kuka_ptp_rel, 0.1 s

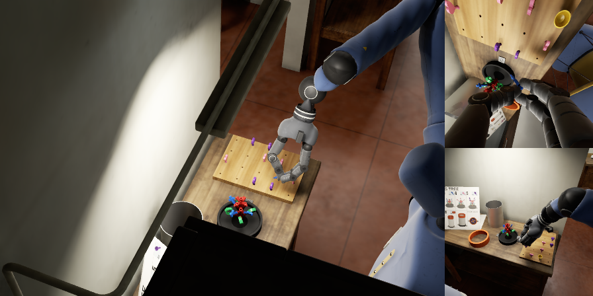R joints 133 57 -107 138 -49 31 -16, 500 -96 113, 0 53 -85, -91 -34 -22, 0, tips 0 -6 174, 15 10 178, -15 3 175. Torso joints 457. Camera 110 1013 1655, 30 -56 -78, -87 -49 2

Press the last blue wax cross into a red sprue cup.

PTP_REL {A1 0.98, A2 -2.03, A3 0.31, A4 -0.21, A5 -1.51, A6 -0.23, A7 -6.90}
